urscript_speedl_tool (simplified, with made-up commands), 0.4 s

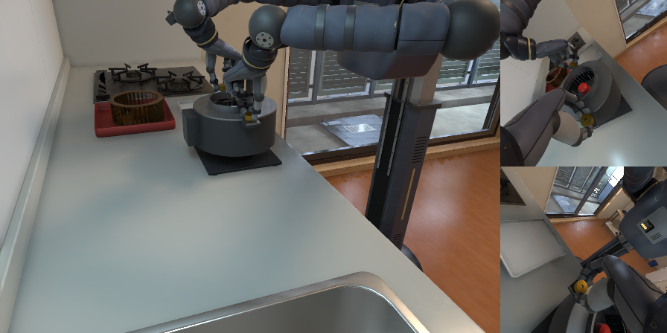R -73 296 1029, 0 100 0, 72 0 70, 19, tips 14 30 124, 24 64 125, 5 63 125, -10 43 56, -22 42 51. L 5 294 806, 0 100 0, 42 0 -91, 19, tips 16 -30 124, 24 -64 125, 6 -63 125, -10 -43 56, -22 -42 51. Base. Camera 454, 1 47 88, 100 -2 0

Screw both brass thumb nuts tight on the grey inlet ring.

right: speedl(in_tool([0.001, -0.001, 0.000, -0.01, 0.00, 0.59]), a=5)
right: rq_move(246)
right: set_thumb([-0.001, -0.002, 0.003])
right: set_index([0.000, 0.000, 0.000])
right: set_middle([0.000, 0.003, 0.002])
right: set_ring([0.000, 0.000, 0.000])
right: set_little([0.000, 0.000, 0.000])
left: speedl(in_tool([0.002, -0.001, -0.002, 0.01, 0.01, 0.60]), a=5)
left: rq_move(245)
left: set_thumb([0.002, -0.010, -0.003])
left: set_index([0.001, 0.004, 0.000])
left: set_middle([-0.002, 0.003, 0.000])
left: set_ring([0.000, 0.000, 0.000])
left: set_little([0.000, 0.000, 0.000])
set_base([0.000, 0.000, 0.000])
